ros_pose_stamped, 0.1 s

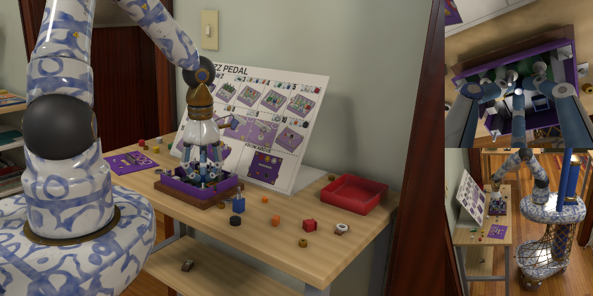R 420 14 33, 4 0 -100, -78 -62 -4, 13, tips 0 -14 146, 12 7 145, -13 7 145. Base. Camera -272 -591 432, 74 58 -34, 62 -78 0
pose: {position: {x: 0.4202, y: 0.0145, z: 0.0332}, orientation: {x: -0.900, y: 0.436, z: -0.017, w: 0.011}}
gripper: {position: 0.0128}
thumb: {thumb_x: 0.0000, thumb_y: -0.0137, thumb_z: 0.1456}
index: {index_x: 0.0122, index_y: 0.0072, index_z: 0.1455}
middle: {middle_x: -0.0135, middle_y: 0.0073, middle_z: 0.1450}
base: {forward: 0.0000, left: 0.0000, turn_left: 0.000}

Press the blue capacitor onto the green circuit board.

pose: {position: {x: 0.4204, y: 0.0148, z: 0.0329}, orientation: {x: -0.900, y: 0.436, z: -0.017, w: 0.010}}
gripper: {position: 0.0145}
thumb: {thumb_x: 0.0000, thumb_y: -0.0153, thumb_z: 0.1450}
index: {index_x: 0.0126, index_y: 0.0076, index_z: 0.1453}
middle: {middle_x: -0.0125, middle_y: 0.0073, middle_z: 0.1450}
